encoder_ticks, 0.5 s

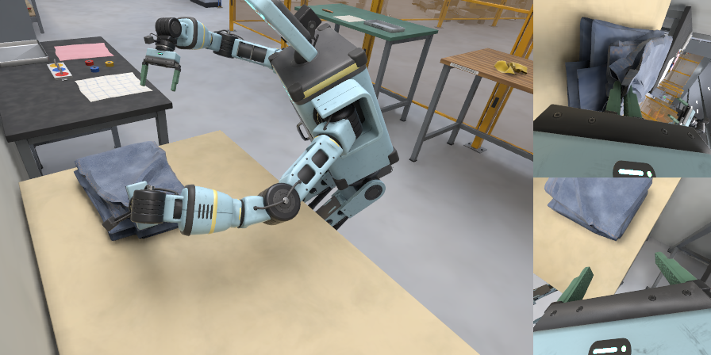R joints 124 40 -71 85 101 -79 -19, 619 -159 245, 24 51 -83, 91 -42 1, 110. L joints 90 42 -32 56 -78 84 -158, 667 336 104, 27 -77 -58, 20 -55 81, 7. Torso joints 352. Base. Camera 501 1120 750, -19 -79 -59, -98 19 6
3454,2508,1244,3016,3200,1154,1831,110,3070,2524,1678,2690,1158,3007,245,7,352,0,0,2048

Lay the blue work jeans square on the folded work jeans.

3454,2507,1244,3015,3200,1154,1831,110,3042,2543,1675,2760,1143,2974,296,6,352,0,0,2048
